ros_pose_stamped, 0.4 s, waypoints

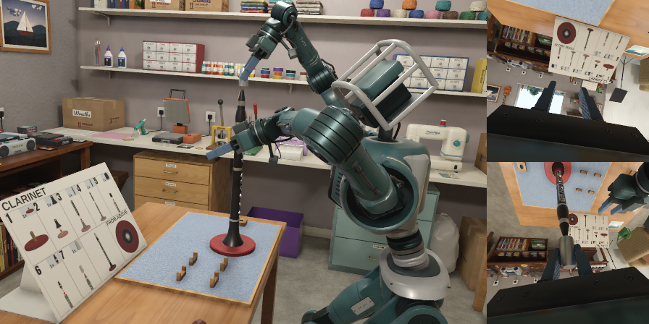R 448 6 559, 48 18 -86, -38 93 -2, 26. L 470 188 358, 88 1 -48, 0 100 1, 45. Base. Camera 166 1173 586, 22 -95 -23, -97 -24 6
right_pose: {position: {x: 0.4479, y: 0.0065, z: 0.5591}, orientation: {x: -0.187, y: 0.946, z: 0.043, w: 0.262}}
right_gripper: {position: 0.0261}
left_pose: {position: {x: 0.4696, y: 0.1877, z: 0.3580}, orientation: {x: 0.000, y: 0.861, z: 0.004, w: 0.508}}
left_gripper: {position: 0.0446}
base: {forward: 0.0000, left: 0.0000, turn_left: 0.000}

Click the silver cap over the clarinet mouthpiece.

right_pose: {position: {x: 0.4505, y: 0.0068, z: 0.5467}, orientation: {x: -0.185, y: 0.945, z: 0.048, w: 0.265}}
right_gripper: {position: 0.0000}
left_pose: {position: {x: 0.4696, y: 0.1878, z: 0.3580}, orientation: {x: 0.000, y: 0.861, z: 0.004, w: 0.508}}
base: {forward: -0.0001, left: 0.0000, turn_left: 0.000}
